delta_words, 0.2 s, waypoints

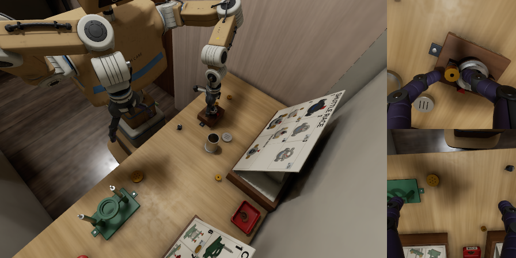R -170 547 349, 0 100 0, 72 0 70, 126, tips 0 -74 146, 0 74 147. L 117 746 576, 0 100 -1, 26 0 96, 28, tips 0 23 146, 0 -22 147. Base. Camera 832, 5 85 53, 100 -6 0

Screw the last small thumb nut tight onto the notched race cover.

R right 0 tipaway 0 L right 0 ccw 28 open 1t500500499i500500499
